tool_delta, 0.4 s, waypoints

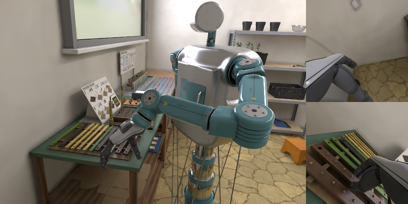R -144 621 1150, -1 100 0, -98 -1 20, 19, tips 15 29 126, 22 64 127, 4 64 127. L -91 404 601, 0 100 0, 91 0 41, 96, tips 15 12 123, 21 -106 124, 4 -106 125. Base. Camera 1456, 1 32 95, 100 -3 0

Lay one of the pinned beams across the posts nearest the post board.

R461508450500500500486t500513497i500494499m501494498 L500500500 B500500500
